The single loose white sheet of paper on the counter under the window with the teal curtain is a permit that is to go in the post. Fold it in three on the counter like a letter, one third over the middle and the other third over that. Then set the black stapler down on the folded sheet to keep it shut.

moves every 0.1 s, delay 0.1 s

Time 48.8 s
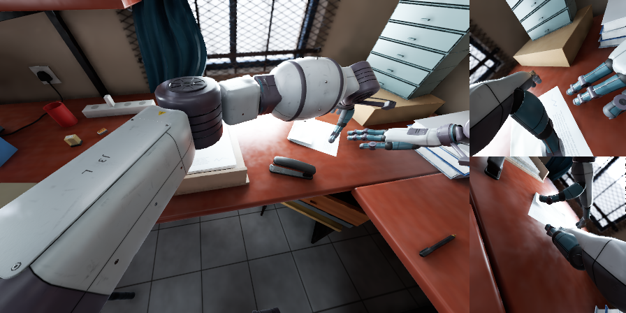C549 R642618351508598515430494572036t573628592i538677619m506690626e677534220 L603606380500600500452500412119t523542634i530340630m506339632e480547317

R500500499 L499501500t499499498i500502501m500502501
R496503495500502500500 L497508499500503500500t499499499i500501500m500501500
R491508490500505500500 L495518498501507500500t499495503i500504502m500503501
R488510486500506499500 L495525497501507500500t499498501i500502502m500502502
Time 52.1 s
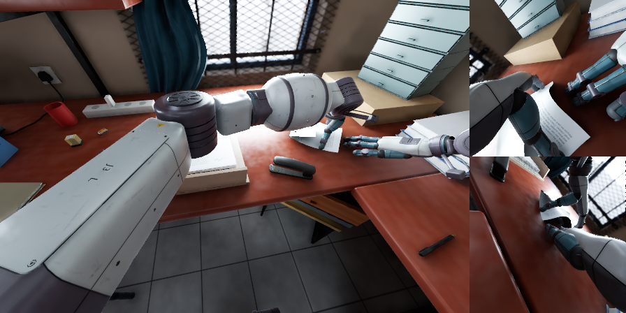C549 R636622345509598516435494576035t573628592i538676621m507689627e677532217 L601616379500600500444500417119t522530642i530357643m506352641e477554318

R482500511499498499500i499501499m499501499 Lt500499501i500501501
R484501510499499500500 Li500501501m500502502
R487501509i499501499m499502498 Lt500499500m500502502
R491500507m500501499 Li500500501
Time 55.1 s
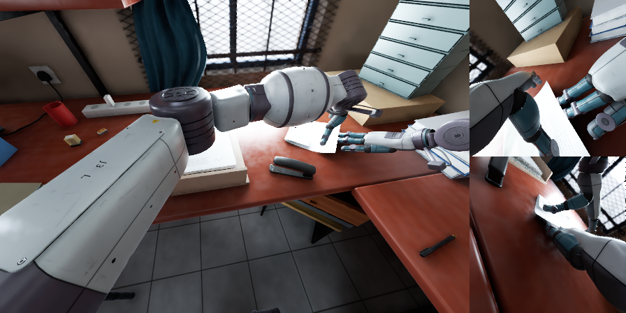C549 R626621350508599515432495573035t573628592i538677620m506690626e676533224 L600608379501600501444501417119t519540633i530342632m506341633e475550318

L482486505502513500500
L479499506503517501500
L477502507503519501500
L474504507502520501500
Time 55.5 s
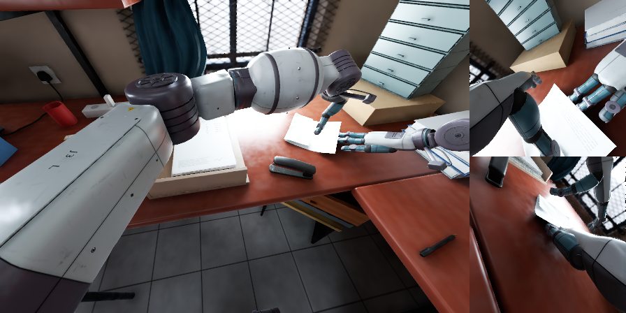C549 R626621350508599515432495573035t573628592i538677620m506690626e677533224 L594600381501600504434503425119t521542632i530342632m506341633e466547320

L471504509502520500500
L470505509502520500500e471508500
L469505509503519501500
L470505508503519501500
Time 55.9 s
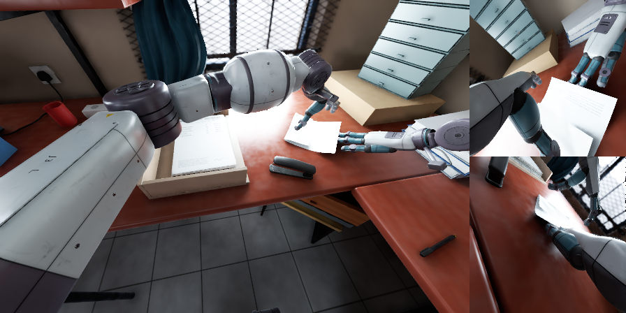C549 R626621350508599515432495573035t573628592i538677620m506690626e677533224 L582601384501600508414505449119t521542632i530342632m506341633e454550320

L470505508502519501500e479503499
L469505509502520501500e480497499
L469504510503520501500e483501499
L469505509503519501500e486510498
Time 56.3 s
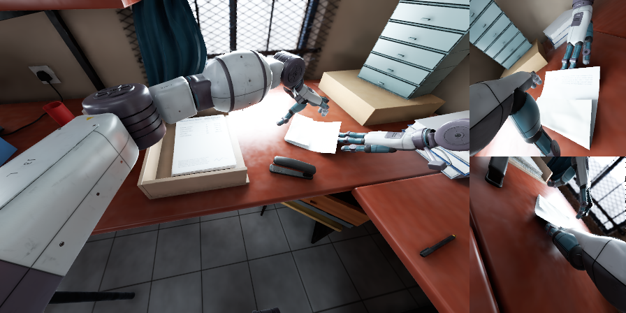C549 R626621350508599515432495573035t573628592i538677620m506690626e676533224 L571603387502599512404506472119t521542632i530342632m506341633e444551320

L471505508502519501500e490513497
L473504508502517501500e493510498
L478504506502514501500e496507499
L483503505501511501500
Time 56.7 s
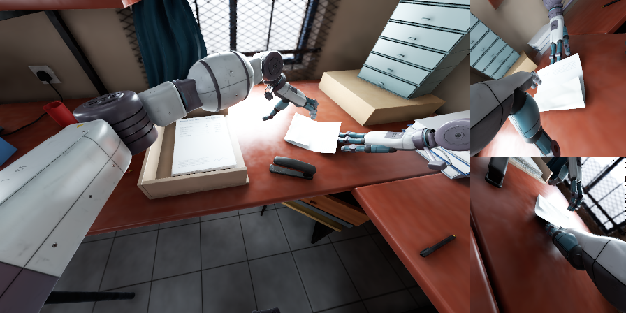C549 R626621350508599515432495573035t573628592i538677620m506690626e677533224 L558604391506599516400506502119t521542632i530342632m506341633e439556319

L489501504501508501500
L494501502
hold
hold
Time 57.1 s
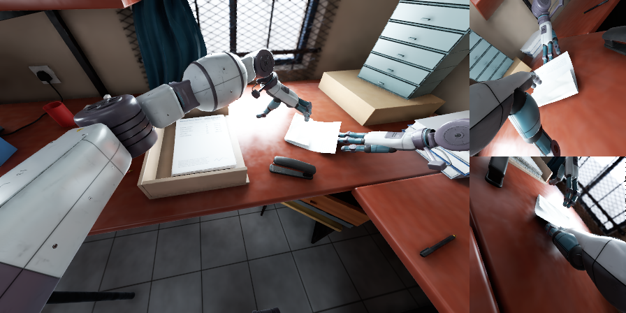C549 R626621350508599515432495573035t573628592i538677620m506690626e676533224 L552605393507598517401505514119t521542632i530342632m506341633e438557318

hold
Lt501500500
Lt524485510i501496498m500497501
Lt562449511i504491496m500489501
Lt580408494i506484490m500482500
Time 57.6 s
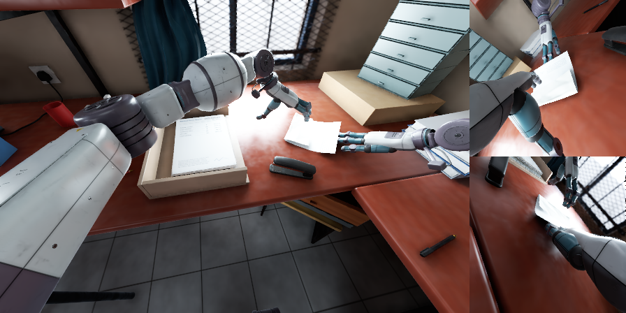C549 R626621350508599515432495573035t573628592i538677620m506690626e676533224 L552605393507598517401504514119t535535637i530339631m506339634e438557318

Lt557380466i506489492m501477494
Lt502381449i504494495m501482493
Lt469417462i502496496
Lt467457479m500497498
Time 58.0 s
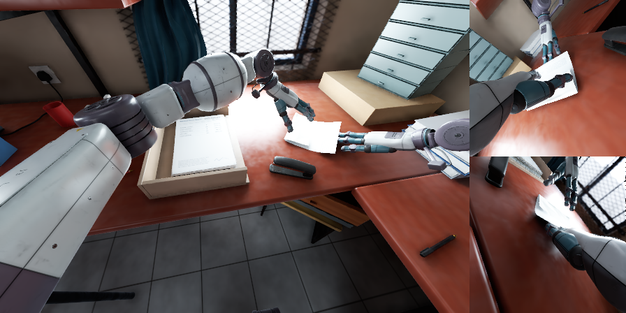C549 R626621350508599515432495573035t573628592i538677620m506690626e676533224 L552605393507598517401504514074t609415610i537326623m506314628e438557318

Lt482487496m500499499
L500501500t491496501
L498506498500499500500t498500501
L496511495
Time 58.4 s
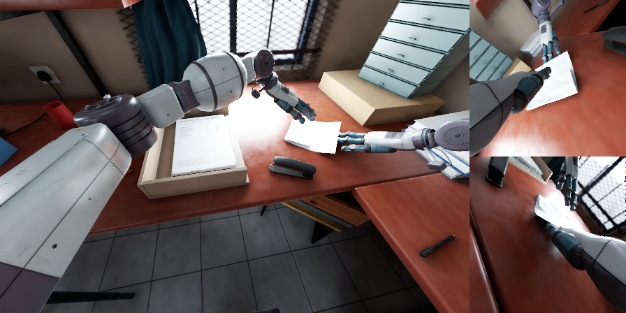C549 R626621350508599515432495573035t573628592i538677620m506690626e676533224 L552606393507598517401504514036t575373591i537323620m506311626e438557318

L494518493500498499500t499500500
L494522492499498499500
L495525494499498500500t498499500e491512496
L497525497500499500500t498499500e496510497
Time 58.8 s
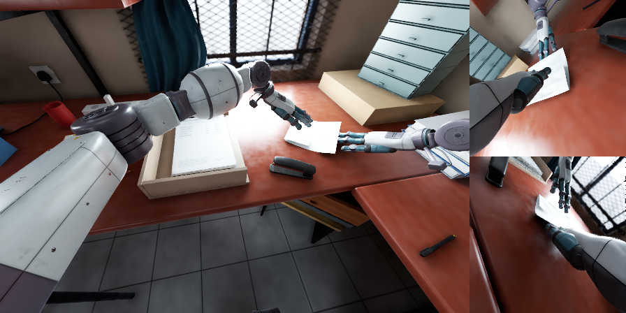C549 R626621350508599515432495573035t573628592i538677620m506690626e677533224 L550613390507598516401505511036t574373592i537323620m506311626e434562317

L499523499
L500519500
L500514500t499500500
R499499501 L500511500
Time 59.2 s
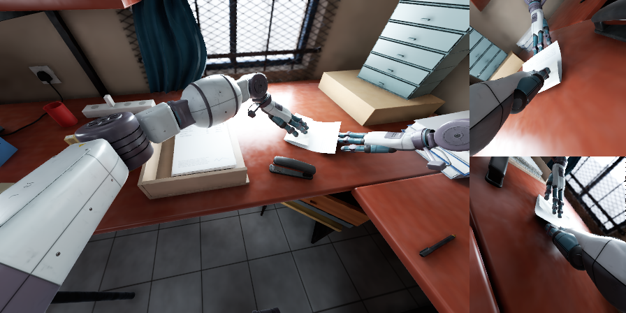C549 R626621350508599515432495573035t573628592i538677620m506690626e676533224 L549622390507598516401505510035t573372592i537323620m506311626e434566316

R495495504500499499500 L500507500
R490491508500498499500
R483487512500498498500 Li501502502m501502503
R479485514499499498500
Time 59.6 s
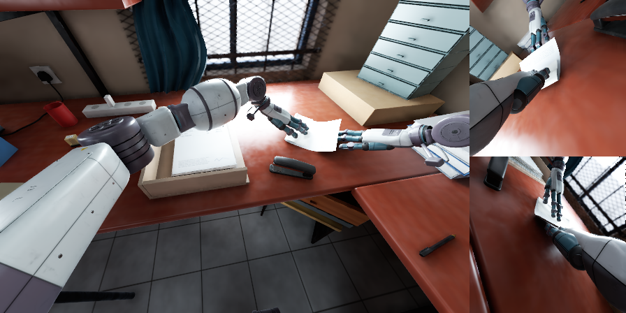C549 R624619352509598515431495572035t573628592i538677620m506690626e677533226 L550623390509598516401507510037t572372591i537321618m506309624e433569316

R474485514499501497500 Li501502503m501503504
R472487513499502497500 Li502502503
R470488511499504497500 Lm500504504
R470489511498505496500 L500503500i502503503
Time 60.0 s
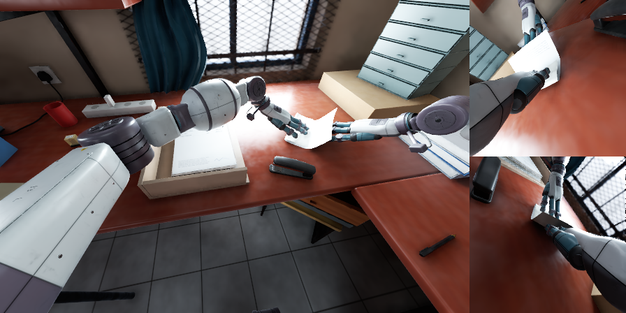C549 R613613358513598514432499573035t573628592i538677620m506690626e676535234 L550623390509598516401508510037t572372591i537321618m506309624e433569315

R469490512498504495500 Li501503504m500504504
R472493512497502495500
R484498508498501496500 Lm501504504
R496504502499500497500 Li501503503
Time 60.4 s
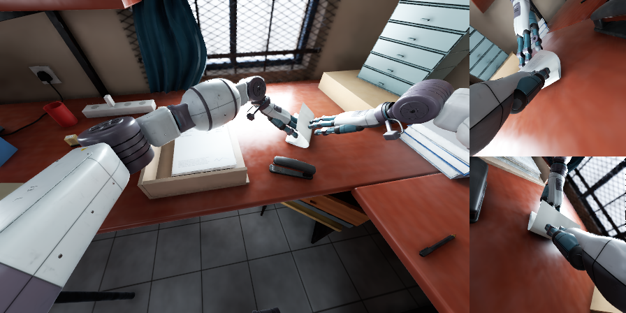C549 R602609362520598509436506576035t573628592i538677620m506690626e674537245 L550623390509598516401508510036t572372591i537322619m506310625e433569315

R504507498499500498500
R505508498499500498500 L500502500i501503503m501503504
R503506499 L499499500i501503503
R500503500 L497494502i501503503m501503504
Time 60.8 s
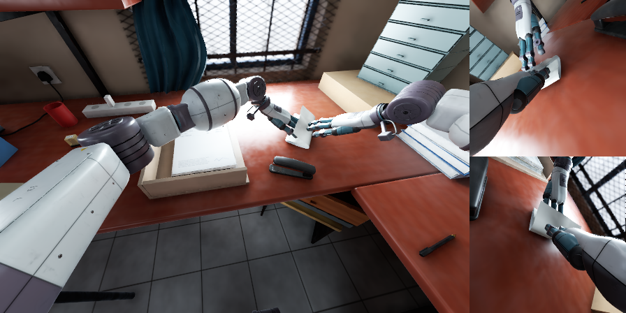C549 R603611361523597508436509576035t573628592i538677620m506690626e673538248 L550623390509598516401508510035t572372591i538322619m506311625e433569315

R497501502499500499500 L490490505
R494502503499500498500 L481488510
R490506505498500497500 L471489515i499498498m500498498e487490500
R489510505498500496500 L464492519m499497497e485492499
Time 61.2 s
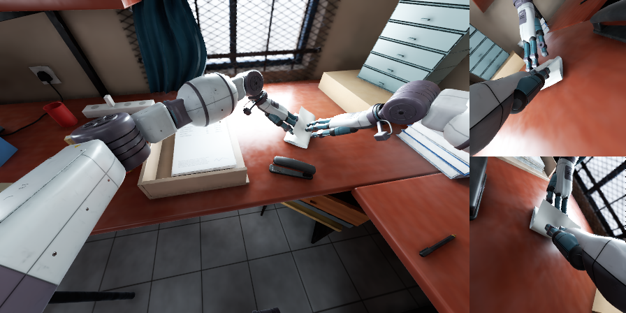C549 R601613362525597507436511576036t573628592i538677620m506690626e673539249 L545619392507598516401506510033t572372591i538325622m507313629e431566316

R492512505498500496500 L464494520e486494499
R496512502 L468495517i500499499
L474489514
R501506499 L480483511
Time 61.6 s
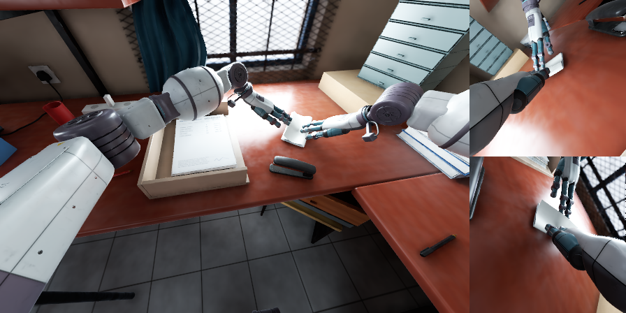C549 R599616364528596506437513576037t573628592i537679618m505691624e671540255 L531616400507598516401506510035t572372591i538323620m506310626e426564315

L489479507
Ri502498503m502498503 L496478503
Ri502497503 L501481500
Rm502497503 L501486500
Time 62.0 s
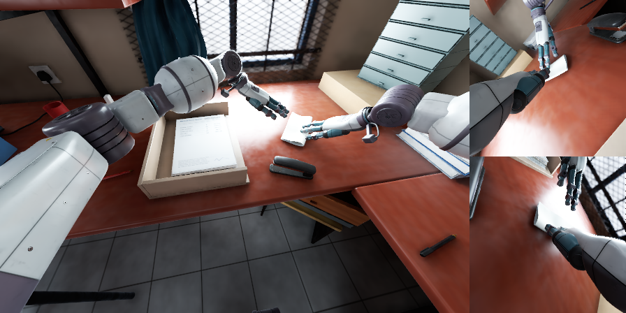C549 R599616364527596507437512576037t573628592i537679618m505691624e672540254 L527607402507598516401506510035t572372591i538323619m506310626e424560315

R500504500m502497503 L500493501
Ri502497504 Le499495500
Ri502497504m502496504
Ri502497504
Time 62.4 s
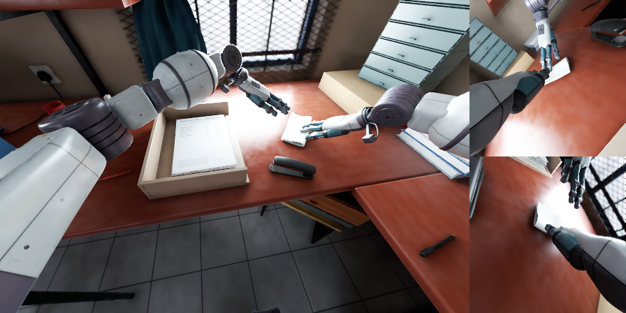C549 R599616364527596507437512576036t573628592i537678618m506690625e672540254 L527605402507598516401505510035t572372591i538323619m506310626e424558316

hold
Ri502496504
Rm503497504 L501501500
L507502497
L514503494
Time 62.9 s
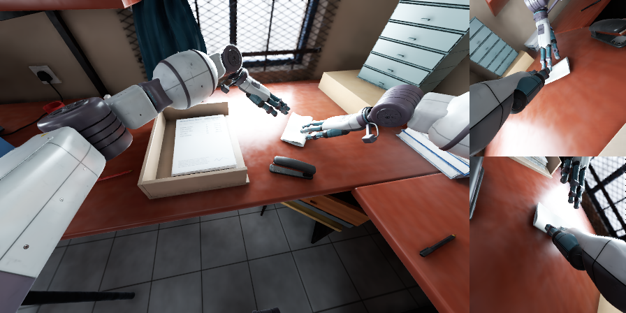C549 R598616364527596507437512577036t573628592i537677619m506690626e672540254 L527605402507598516401505510035t572372591i538323619m506310626e424558316

L520510491
L521517490500499501500
L516526492
L508530497500500500500e505513498
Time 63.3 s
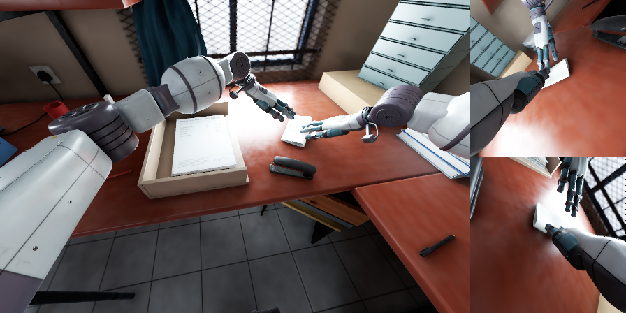C549 R598616364527596507437512577035t573628592i538677619m506689626e672540254 L533609398506598516401505510035t572372591i538323619m506310626e426560316

L502531500e502514497
L500527500e502513498
L500520500e501511498
R501503499496499497500 L500514501e501507498
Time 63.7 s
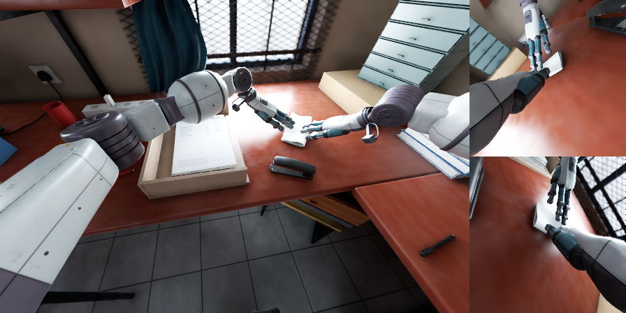C549 R598616364527596508437512577035t573628592i538677619m507689626e672540254 L536621397506599516401505510035t572372591i538323619m506310626e428565315

R501494500495499496500 L500509501
R502483502495499495500m502498503
R507474510495499494500 Li500502502m501502502
R514470519495499494500i499502498m499501498 Lm501503503
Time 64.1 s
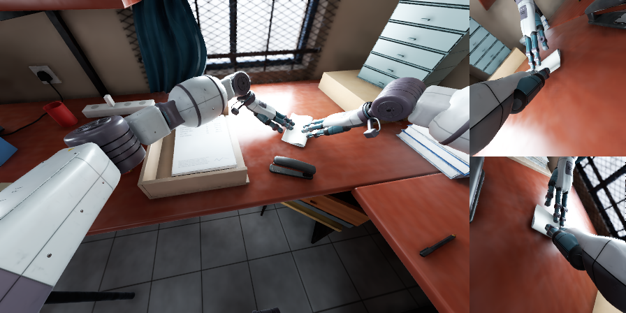C549 R599613364530595505437516576033t573628592i539675622m508687628e671540255 L536623397508598516401507510037t572372591i537321617m506308624e428568315

R522478528496499495500m498502497e494497520 Li500503503
R527491532497500497500i499503497 Li500503504m501504504
R521510524
R510525512
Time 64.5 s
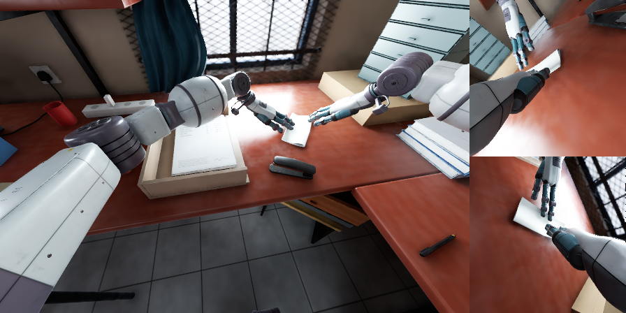C549 R608604375536593500437524574035t573628592i538677620m507689626e669540262 L536623397509598516401507510037t572372591i537321618m506309624e428568315

R503528503 Li500504504m501504504
R500521501501500499500 Lm502504505
R500512500 Li500504504
R500506499i500499501 Li500504505
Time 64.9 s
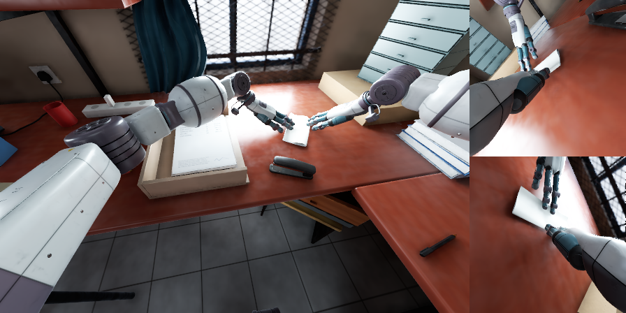C549 R609613377536593501437523575037t573628592i537678618m506691624e668541264 L536623398509598516401507510036t572372591i538322618m505310625e428568315

R501495499499500500500
R499484496499500501500m501498503
R491480482m501499502
R482483467m500500501
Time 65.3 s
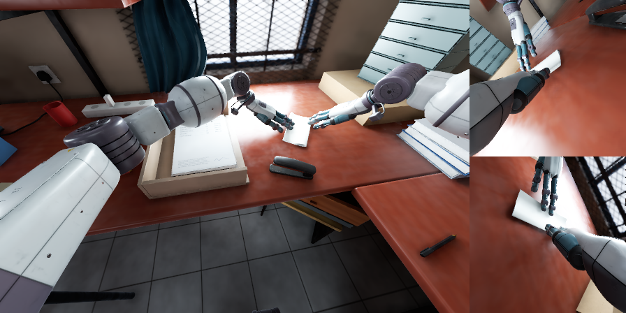C549 R609609375534594502437522575036t573628592i538677619m506690626e669541262 L536623397510598516401508510036t572372591i538322619m506310625e428568314

R478489458499500499500
R477494457499500498500m500501498 Lm502503504
R476497456m500499500
R477499458498500499500m500500499
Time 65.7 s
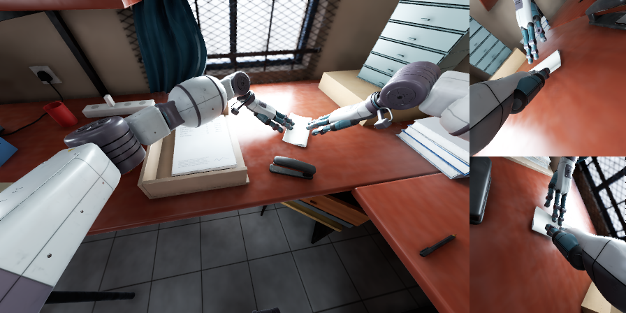C549 R600605358536593502437523575035t573628592i538677619m506689628e672539255 L536623397509598516401508510035t572372591i538323619m506310626e428568315

R484510470m500499500
R492523484m500499500
R497528495499500500500m500504494 Lm503503503
R499522500
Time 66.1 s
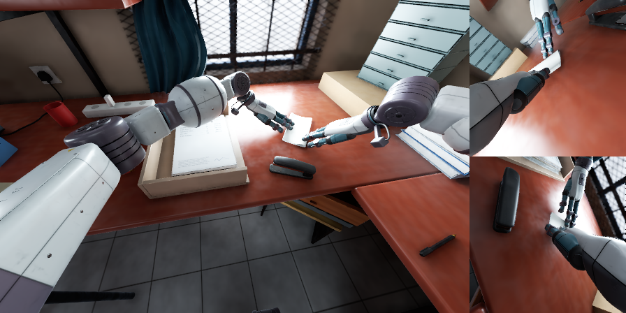C549 R595608348537593500438524574032t573628592i538677619m506683633e673538250 L536623398509598516401508510035t572372591i538323619m506310626e428568315

R500513500m501506492
R501507500m503503495 L499503500i499504504
R502497500m504500499 L499495501
R503485499m505502497 L498483502
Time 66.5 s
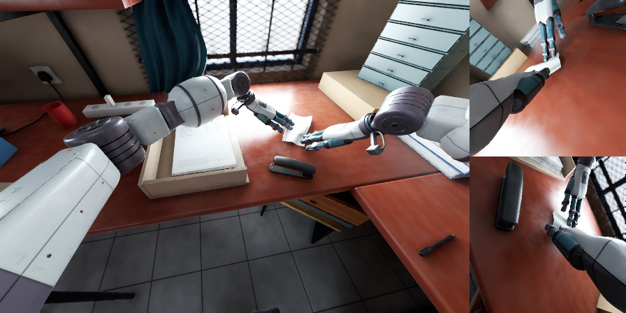C549 R594613347535594503437521575035t573628592i538677619m503688628e673539249 L536622397509598516401507509035t572372591i537323620m506311626e428568315

R507473497499500501500m504502495 L493469504i500502502
R510466495501500504500m501502496 L488460506i500498498m499499498e494475504
R513469493503500507500m499502497 L482463508i501497497m498498497e492477503
R513478493504500509500m498501499e506495466 L480472510i501497497m498497497e493483502
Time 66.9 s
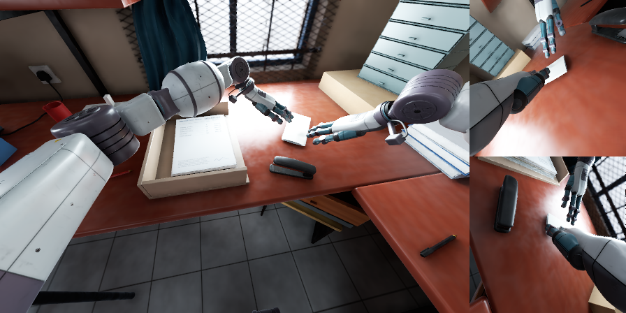C549 R597602346532595503436519575035t573628592i538677619m508688627e674536244 L532610399507598516401505510033t572372591i537325622m508313628e426562316

R512487495504500508500 L483483509
R509491497503500506500m499500500 L488488508i500499499
L493493504
hold
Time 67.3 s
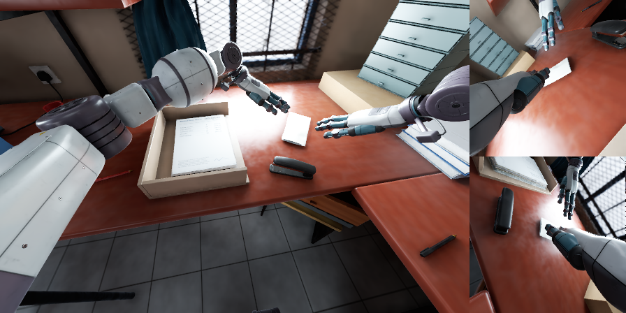C549 R601596344522597508435509575035t573628592i538677619m506689626e676535232 L526603402507598516401505510035t572372591i538323620m507310626e424557316

hold
R500500501 L500501501
hold
hold
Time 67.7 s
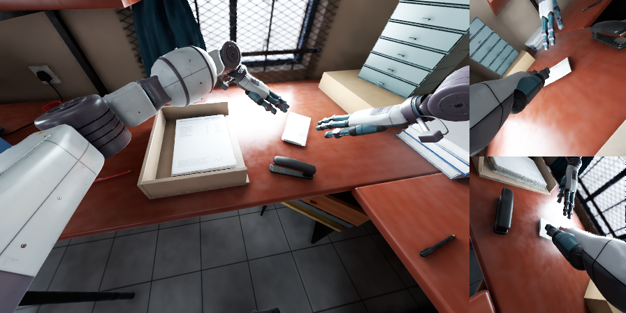C549 R601596344522597508435509575036t573628592i538677619m506690626e676535231 L525603403506598516401505510035t572372591i538323619m507310626e423556316

R499499499
R499499499
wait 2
Lt503501501i499502502
Lt521520512i498511512m499507507
Lt526554534i495527524m499525519
